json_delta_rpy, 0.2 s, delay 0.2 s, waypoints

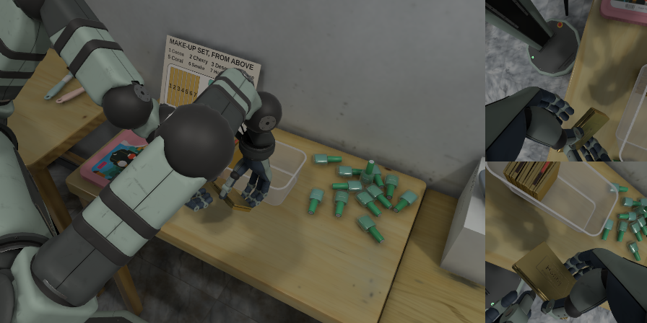R 453 -72 141, -69 -8 -72, 71 6 -70, 55, tips 13 4 104, 18 72 105, 4 72 105, -11 72 102. L 408 -44 174, 75 7 -66, 65 6 75, 23, tips 13 -22 104, 18 -57 105, 3 -57 106, -10 -57 102. Base. Camera 180 -550 795, 37 60 -71, 85 -53 -1

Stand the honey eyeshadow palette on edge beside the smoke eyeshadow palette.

{"right": {"position": {"x": 1.0, "y": 0.3, "z": 0.7}, "rotation": {"roll": 0.4, "pitch": 0.1, "yaw": 0.0}, "grip": 0.50, "thumb": {"thumb_x": 0.5, "thumb_y": 22.0, "thumb_z": -2.0}, "index": {"index_x": -0.2, "index_y": -10.9, "index_z": -0.9}, "middle": {"middle_x": -0.6, "middle_y": -6.8, "middle_z": -0.8}, "ring": {"ring_x": 0.3, "ring_y": -3.7, "ring_z": -0.2}}, "left": {"position": {"x": 18.4, "y": 2.7, "z": -17.2}, "rotation": {"roll": -0.4, "pitch": 0.4, "yaw": -0.4}, "thumb": {"thumb_x": -0.1, "thumb_y": -0.1, "thumb_z": 0.0}, "index": {"index_x": 0.0, "index_y": 0.2, "index_z": 0.0}, "middle": {"middle_x": 0.0, "middle_y": -0.2, "middle_z": 0.1}, "ring": {"ring_x": 0.0, "ring_y": 1.0, "ring_z": 0.0}}, "base": {"forward": 0.1, "left": -0.2, "turn_left": 0.0}}
